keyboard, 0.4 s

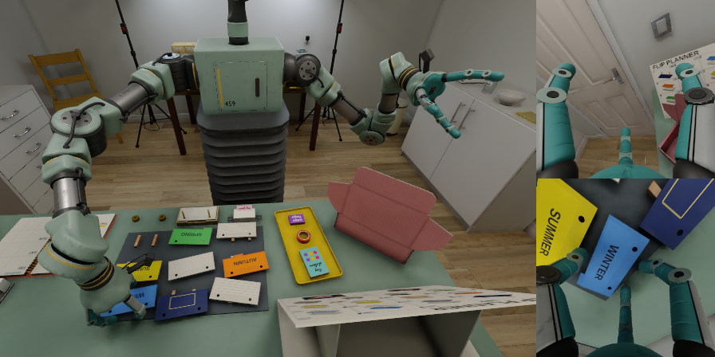R -325 604 244, 0 100 0, 21 0 -98, 68, tips 0 -66 146, 26 15 147, -26 15 147. L 441 233 533, 29 7 -96, -95 -7 -29, 142, tips 0 82 147, 71 -41 147, -71 -41 147. Base. Camera 627, 1 64 77, 100 -1 0

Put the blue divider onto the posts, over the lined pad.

R> f3 w1
